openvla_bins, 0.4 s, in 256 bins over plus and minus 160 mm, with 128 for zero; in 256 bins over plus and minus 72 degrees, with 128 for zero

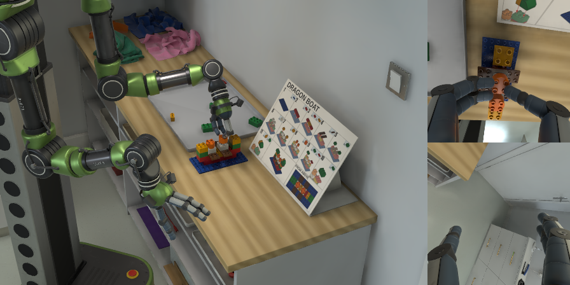R -72 219 1696, 68 72 11, 60 -47 -64, 126, tips 0 -75 146, 12 74 147, -12 74 147. L 32 -23 2256, 2 85 53, 44 47 -77, 14, tips 0 16 129, 12 -15 130, -12 -15 131. Base. Camera 2106, 0 -83 -56

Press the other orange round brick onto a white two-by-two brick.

128 128 128 128 128 128 255 128 128 128 128 128 128 128 128 128 126 130 129 128 128 128 0 128 128 128 128 128 128 128 128 128 128 128 128
